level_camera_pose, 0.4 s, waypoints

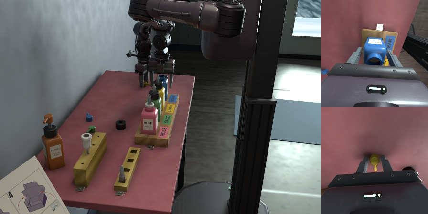R -78 747 1759, 0 100 0, 39 0 92, 39. L 11 660 1542, 0 100 0, 99 0 -15, 75. Base. Camera 762, 0 45 89, 100 -1 0
R481687690500600500539500592039 L503665636500600500599500485075 B500500500

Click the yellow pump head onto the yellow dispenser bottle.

R481687690500600500539500592014
